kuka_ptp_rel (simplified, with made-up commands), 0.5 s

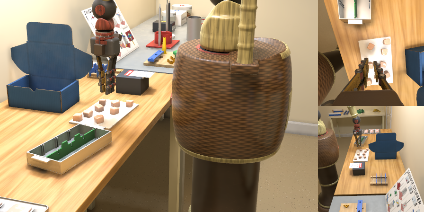R joints 4 12 45 108 2 15 -78, 438 -27 122, 0 1 -100, 95 -32 0, 16. Torso joints 409. Camera 51 1584 673, 11 -93 -35, -99 -13 1

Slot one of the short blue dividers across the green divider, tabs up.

PTP_REL {A1 15.16, A2 2.31, A3 -1.76, A4 -3.47, A5 -0.30, A6 2.92, A7 -16.28}
